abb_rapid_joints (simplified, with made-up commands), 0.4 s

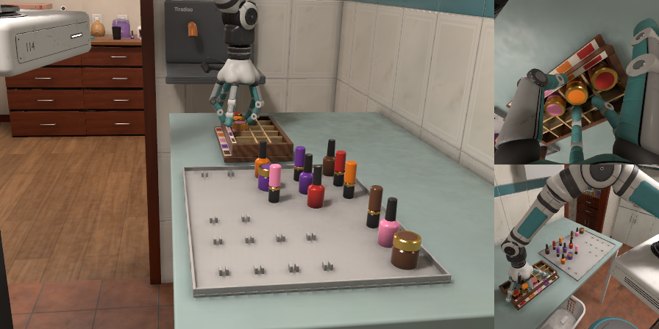R joints -51 56 84 0 40 38, 441 471 64, 0 0 -100, 97 23 0, 55, tips 0 -36 147, 109 -35 133, 21 29 147, -20 28 147, -110 -36 131. Torso joints 858. Base. Camera 569 -847 394, -7 94 -33, 100 9 3
MoveAbsJ [-51.0,55.6,84.4,-0.1,40.0,37.9], v10, fine, tool0;
g_MoveTo 55.1;
Set_thumb [0.0,-36.3,147.2];
Set_index [108.6,-35.3,132.8];
Set_middle [20.8,28.6,147.0];
Set_ring [-20.4,28.3,147.0];
Set_little [-110.4,-35.9,131.5];
Set_torso [857.7];
Set_base [0.0,0.0,0.0];

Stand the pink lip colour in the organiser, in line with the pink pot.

MoveAbsJ [-46.9,47.7,92.7,-0.1,39.6,33.7], v200, fine, tool0;
g_MoveTo 48.1;
Set_thumb [0.0,-32.0,147.0];
Set_index [112.6,-36.3,129.5];
Set_middle [19.8,26.5,146.9];
Set_ring [-19.4,26.2,146.9];
Set_little [-113.1,-36.4,128.9];
Set_base [0.0,-0.1,0.0];
